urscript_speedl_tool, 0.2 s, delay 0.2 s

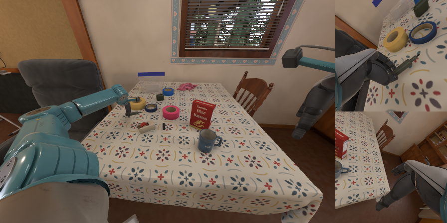R 324 170 212, 0 100 0, 77 0 64, 96, tips 15 -12 123, 21 106 124, 4 106 125. L -263 421 629, 1 100 1, 34 0 -94, 10, tips 15 -34 124, 24 -58 126, 6 -59 125. Camera 480, 0 54 84, 100 0 0

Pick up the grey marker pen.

speedl(in_tool([0.063, -0.007, 0.014, 0.05, 0.48, -0.06]), a=5) # right
rq_move(0) # right
set_thumb([0.000, 0.014, 0.006]) # right
set_index([0.000, -0.011, 0.003]) # right
set_middle([0.000, -0.005, 0.000]) # right
speedl(in_tool([0.116, 0.130, -0.097, -0.22, 0.57, 0.20]), a=5) # left
rq_move(255) # left
set_thumb([0.000, 0.000, 0.000]) # left
set_index([0.000, 0.000, 0.000]) # left
set_middle([0.000, 0.000, 0.000]) # left
